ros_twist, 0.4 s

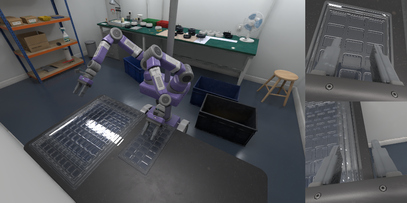R 584 -382 135, 81 0 -59, 0 -100 0, 50. L 582 200 76, 80 0 -59, 0 -100 0, 50. Camera 985 479 742, -65 -40 -65, -54 84 1

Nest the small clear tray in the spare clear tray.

right_twist: {linear: {x: -0.082, y: -0.038, z: 0.052}, angular: {x: 0.00, y: 0.05, z: 0.00}}
right_gripper: {position: 0.050}
left_twist: {linear: {x: -0.046, y: 0.177, z: -0.026}, angular: {x: 0.00, y: 0.05, z: 0.00}}
left_gripper: {position: 0.050}
